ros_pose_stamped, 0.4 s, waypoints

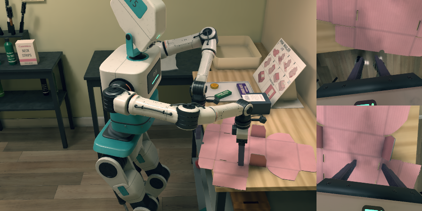R 569 -58 15, 7 0 -100, 4 -100 0, 99. L 342 50 23, 0 0 -100, 31 -95 0, 43. Base. Camera 563 -1318 1031, -25 82 -52, 96 28 -3
right_pose: {position: {x: 0.5686, y: -0.0577, z: 0.0154}, orientation: {x: -0.999, y: -0.018, z: -0.034, w: 0.000}}
right_gripper: {position: 0.0991}
left_pose: {position: {x: 0.3422, y: 0.0497, z: 0.0225}, orientation: {x: 0.987, y: 0.158, z: 0.001, w: 0.001}}
left_gripper: {position: 0.0434}
base: {forward: 0.0000, left: 0.0000, turn_left: 0.000}

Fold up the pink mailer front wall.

right_pose: {position: {x: 0.5650, y: -0.0606, z: -0.0021}, orientation: {x: -0.999, y: -0.017, z: -0.034, w: -0.006}}
right_gripper: {position: 0.1001}
left_pose: {position: {x: 0.3624, y: 0.0523, z: 0.0108}, orientation: {x: 0.988, y: 0.152, z: -0.001, w: 0.003}}
